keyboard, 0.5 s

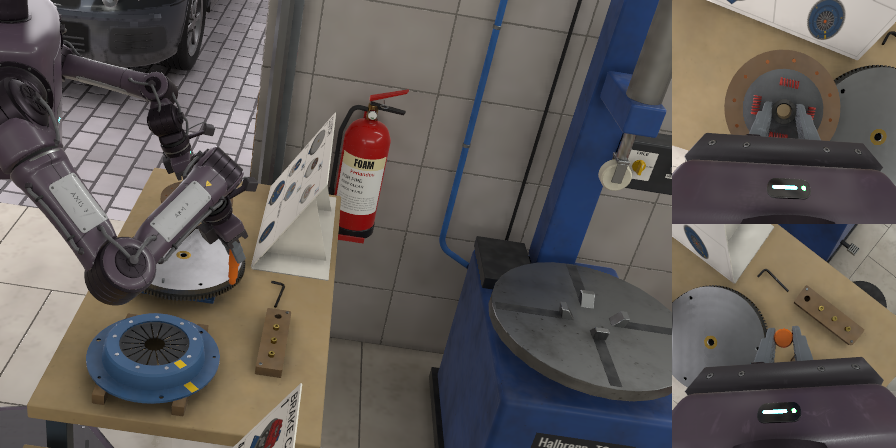R -72 941 1410, 34 90 28, 63 0 -77, 23. L -200 999 1752, 40 91 9, 21 0 -98, 33. Base. Camera 1119, 8 51 86, 99 -15 0

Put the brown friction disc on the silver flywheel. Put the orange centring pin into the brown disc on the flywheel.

R> a20 r4 s2 x11 L> a1 s125 e5 x11
